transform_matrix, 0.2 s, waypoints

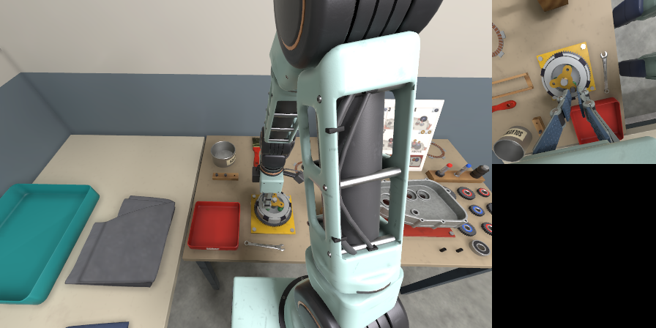R 357 76 122, 0 0 -100, -100 0 0, 16. Base. Camera -4 137 753, 63 1 -77, 2 -100 0
matrix: 0.004 -1.000 0.001 0.357 -1.000 -0.004 0.003 0.076 -0.003 -0.001 -1.000 0.122; gripper: 0.016
base: 0.000 0.000 0.000

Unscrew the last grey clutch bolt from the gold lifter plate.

matrix: -0.458 -0.889 0.003 0.361 -0.889 0.458 0.002 0.075 -0.003 -0.001 -1.000 0.122
